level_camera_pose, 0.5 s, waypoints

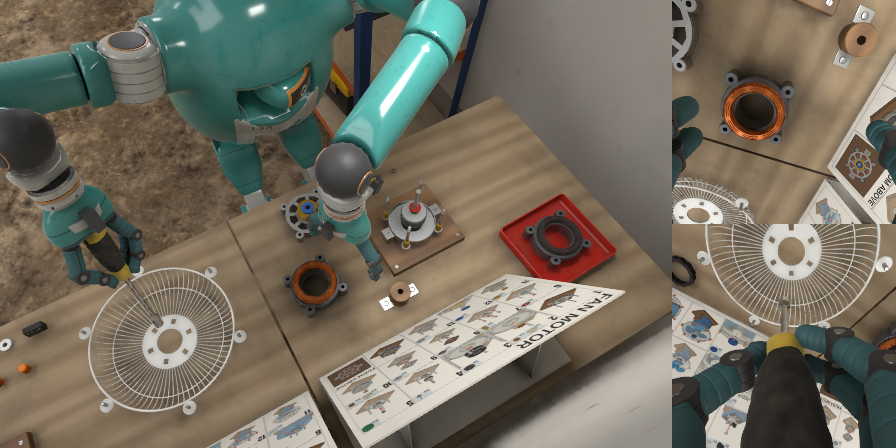R -339 669 282, 16 94 -31, 50 19 85, 15, tips 0 -17 145, 12 15 146, -12 16 146. L -5 759 354, 0 100 0, 72 0 -69, 112, tips 0 65 145, 12 -64 146, -12 -64 147. Base. Camera 930, -2 88 47, 100 3 0
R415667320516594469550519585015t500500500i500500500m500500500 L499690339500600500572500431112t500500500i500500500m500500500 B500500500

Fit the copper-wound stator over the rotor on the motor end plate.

R415667320516594469550519585000t500521490i500484493m500482492 L484709336499600499572500431113i500499500
